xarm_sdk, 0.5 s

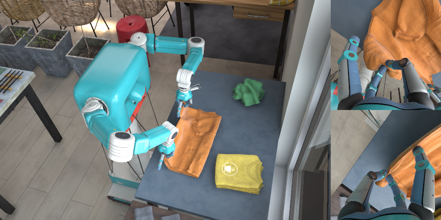R 342 -231 74, -19 0 -98, 98 -6 -19, 0, tips 0 -5 124, 75 0 121, 0 8 123, -81 0 120. L 358 51 144, -10 -1 -99, 99 -8 -10, 0, tips 0 8 120, 75 0 122, 0 -6 118, -75 0 122. Base. Camera 765 -1001 1369, -30 60 -74, 94 32 -12
right.set_servo_cartesian([341.7, -230.8, 74.0, -168.9, 0.6, 86.4])
right.set_gripper_position(0)
right.move_thumb(0.0, -4.9, 123.9)
right.move_index(75.5, 0.0, 121.4)
right.move_middle(0.0, 7.5, 122.9)
right.move_ring(-80.7, 0.0, 120.2)
left.set_servo_cartesian([357.7, 51.2, 143.7, -174.2, 0.9, 85.7])
left.set_gripper_position(0)
left.move_thumb(0.0, 7.6, 119.8)
left.move_index(75.4, 0.0, 121.8)
left.move_middle(0.0, -5.7, 118.4)
left.move_ring(-75.2, 0.0, 121.8)
base.move(0.0, 0.0, 0.0)

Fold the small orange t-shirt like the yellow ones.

right.set_servo_cartesian([358.9, -232.0, 71.2, -163.3, 1.2, 86.4])
right.move_thumb(0.0, 26.7, 94.4)
right.move_index(75.1, 0.0, 121.6)
right.move_middle(0.0, -32.9, 80.4)
right.move_ring(-84.6, 0.0, 117.2)
left.set_servo_cartesian([405.1, 46.4, 137.0, -171.1, 1.2, 85.5])
left.set_gripper_position(3)
left.move_thumb(0.0, -15.4, 100.8)
left.move_index(75.0, 0.0, 122.0)
left.move_middle(0.0, 24.2, 90.0)
left.move_ring(-75.8, 0.0, 122.0)
base.move(-0.2, 0.0, 0.0)
